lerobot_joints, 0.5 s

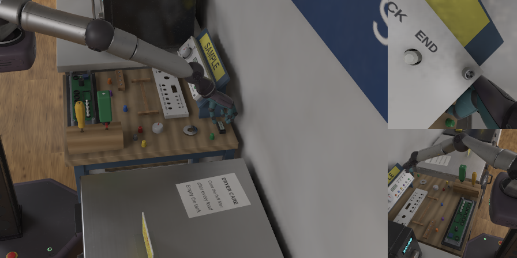R joints 31 95 45 35 108 -26 -168, 779 -229 45, -2 -17 -99, 100 -7 0, 33, tips 15 23 124, 24 71 126, 6 71 125, -10 40 67, -22 39 60. Torso joints 884. Base. Camera 242 -1553 1209, 24 72 -65, 96 -27 5
{"j1.pos": 31.2, "j2.pos": 94.7, "j3.pos": 44.8, "j4.pos": 35.4, "j5.pos": 107.7, "j6.pos": -25.6, "j7.pos": -167.9, "grip.pos": 34, "thumb_x.pos": 15.0, "thumb_y.pos": 23.1, "thumb_z.pos": 124.4, "index_x.pos": 23.8, "index_y.pos": 70.6, "index_z.pos": 125.6, "middle_x.pos": 6.0, "middle_y.pos": 71.2, "middle_z.pos": 125.1, "ring_x.pos": -9.9, "ring_y.pos": 40.3, "ring_z.pos": 66.5, "little_x.pos": -21.6, "little_y.pos": 39.1, "little_z.pos": 60.1, "t1.pos": 883.7, "forward.pos": 0.0, "left.pos": 0.0, "turn_left.pos": 0.0}

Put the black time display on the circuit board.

{"j1.pos": 30.7, "j2.pos": 95.6, "j3.pos": 44.8, "j4.pos": 34.3, "j5.pos": 107.4, "j6.pos": -25.2, "j7.pos": -167.9, "grip.pos": 34, "thumb_x.pos": 15.1, "thumb_y.pos": 23.5, "thumb_z.pos": 124.0, "index_x.pos": 23.8, "index_y.pos": 69.9, "index_z.pos": 125.1, "middle_x.pos": 6.0, "middle_y.pos": 71.3, "middle_z.pos": 125.0, "ring_x.pos": -10.3, "ring_y.pos": 40.4, "ring_z.pos": 66.2, "little_x.pos": -21.4, "little_y.pos": 39.1, "little_z.pos": 60.1, "t1.pos": 883.7, "forward.pos": 0.0, "left.pos": 0.0, "turn_left.pos": 0.0}
